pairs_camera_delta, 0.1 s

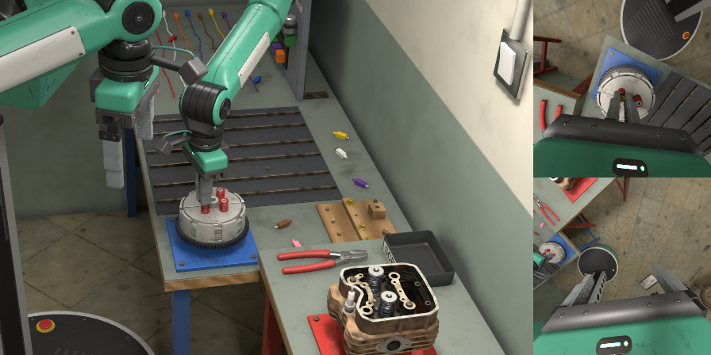R -178 -32 1161, -6 82 56, -20 54 -82, 110. L -122 37 1731, -5 83 56, -44 -52 73, 9. Base. Camera 1138, 5 -83 -56

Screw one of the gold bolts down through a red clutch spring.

R: position x=+2 y=+0 z=+0 rotation rx=-0.1 ry=+0.0 rz=+0.0 | L: position x=+1 y=+9 z=+7 rotation rx=-2.0 ry=+22.7 rz=+15.5 grip=-9 | base forward=+0 left=+0 turn_left=+0.0
